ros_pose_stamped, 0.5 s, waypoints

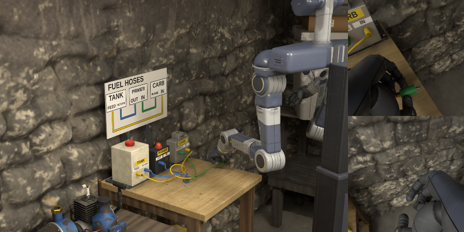R 465 -271 261, 16 59 -79, 97 -26 -1, 13, tips 18 27 106, 18 67 108, 6 44 74, -10 40 66, -21 39 59. L 485 111 25, 10 -40 -91, -97 -25 0, 4, tips 17 -32 105, 19 -57 108, 6 -45 63, -10 -42 56, -22 -42 51. Base. Camera -1306 1458 907, 82 -49 -28, -52 -86 0
right_pose: {position: {x: 0.4652, y: -0.2710, z: 0.2615}, orientation: {x: -0.752, y: -0.574, z: -0.256, w: 0.199}}
right_gripper: {position: 0.0130}
right_thumb: {thumb_x: 0.0175, thumb_y: 0.0272, thumb_z: 0.1061}
right_index: {index_x: 0.0176, index_y: 0.0667, index_z: 0.1079}
right_middle: {middle_x: 0.0065, middle_y: 0.0437, middle_z: 0.0742}
right_ring: {ring_x: -0.0097, ring_y: 0.0404, ring_z: 0.0661}
right_little: {little_x: -0.0210, little_y: 0.0392, little_z: 0.0594}
left_pose: {position: {x: 0.4851, y: 0.1107, z: 0.0248}, orientation: {x: 0.774, y: -0.597, z: 0.167, w: 0.130}}
left_gripper: {position: 0.0041}
left_thumb: {thumb_x: 0.0173, thumb_y: -0.0317, thumb_z: 0.1053}
left_index: {index_x: 0.0186, index_y: -0.0569, index_z: 0.1078}
left_middle: {middle_x: 0.0064, middle_y: -0.0449, middle_z: 0.0629}
left_ring: {ring_x: -0.0099, ring_y: -0.0423, ring_z: 0.0562}
left_little: {little_x: -0.0217, little_y: -0.0416, little_z: 0.0511}
base: {forward: 0.0000, left: 0.0000, turn_left: 0.000}

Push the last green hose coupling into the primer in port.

right_pose: {position: {x: 0.4652, y: -0.2712, z: 0.2614}, orientation: {x: -0.752, y: -0.574, z: -0.256, w: 0.199}}
right_gripper: {position: 0.0131}
right_index: {index_x: 0.0176, index_y: 0.0666, index_z: 0.1080}
right_middle: {middle_x: 0.0065, middle_y: 0.0438, middle_z: 0.0736}
right_ring: {ring_x: -0.0097, ring_y: 0.0404, ring_z: 0.0666}
right_little: {little_x: -0.0208, little_y: 0.0392, little_z: 0.0596}
left_pose: {position: {x: 0.4963, y: 0.1411, z: 0.0701}, orientation: {x: 0.868, y: -0.423, z: 0.234, w: 0.112}}
left_gripper: {position: 0.0000}
left_thumb: {thumb_x: 0.0171, thumb_y: -0.0330, thumb_z: 0.1043}
left_index: {index_x: 0.0193, index_y: -0.0522, index_z: 0.1049}
left_middle: {middle_x: 0.0064, middle_y: -0.0444, middle_z: 0.0633}
left_ring: {ring_x: -0.0100, ring_y: -0.0427, ring_z: 0.0560}
left_little: {little_x: -0.0212, little_y: -0.0413, little_z: 0.0511}
